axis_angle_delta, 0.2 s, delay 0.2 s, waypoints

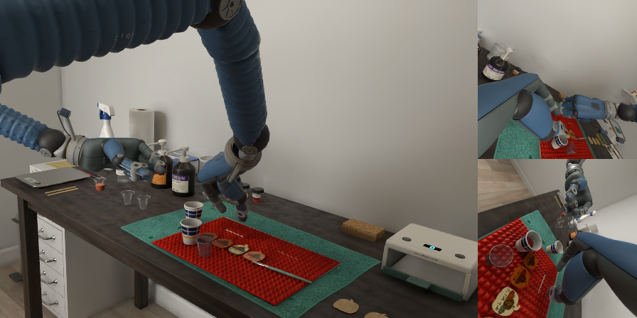R 867 -22 846, 50 2 -87, 2 100 3, 28, tips 26 37 199, 28 112 199, 11 70 120, -18 65 106. L 734 160 940, 0 -97 -26, -100 0 0, 6, tips 26 -52 198, 29 -98 200, 11 -70 120, -18 -64 106. Camera -22 -790 1288, 74 63 -24, 66 -75 6

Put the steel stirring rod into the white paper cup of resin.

right position: 0.0 0.0 -1.0; rotation: -0.96 0.03 0.26 0.4; gripper: 2.8; thumb: 0.0 0.0 0.0; index: -0.1 0.0 0.1; middle: 0.0 0.0 0.0; ring: 0.0 0.0 0.0
left position: 0.0 0.0 0.0; rotation: 0.19 -0.95 0.23 0.1; gripper: 0.7; thumb: 0.0 0.0 0.0; index: 0.0 0.0 0.0; middle: 0.0 0.0 0.0; ring: 0.0 0.0 0.0
